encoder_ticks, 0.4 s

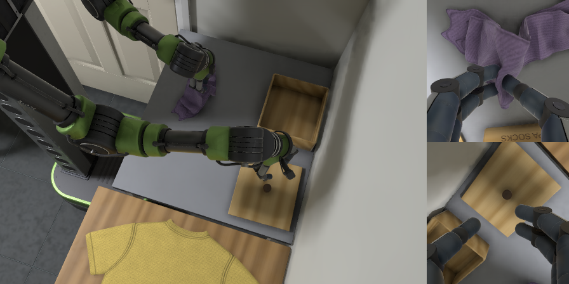R joints -7 26 81 25 -68 136, 702 -106 217, 17 0 -99, -68 -73 -12, 38, tips 0 -28 145, 12 27 146, -12 27 147. L joints -26 -4 105 -41 -106 -88, 420 134 110, 0 0 -100, 25 97 0, 0, tips 0 12 145, 12 -5 146, -12 -5 146. Torso joints 738. Base. Camera 644 -493 1225, -11 37 -92, 95 30 1
1970,2348,2974,2337,1278,3599,38,0,-28,145,12,27,146,-12,27,147,1755,2005,3245,1584,843,1042,0,0,12,145,12,-5,146,-12,-5,146,738,0,0,2048

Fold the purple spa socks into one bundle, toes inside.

1971,2348,2974,2337,1279,3598,38,0,-29,145,12,27,146,-12,27,147,1907,1976,3404,1569,841,836,0,0,-14,131,12,15,136,-12,16,135,738,0,0,2048
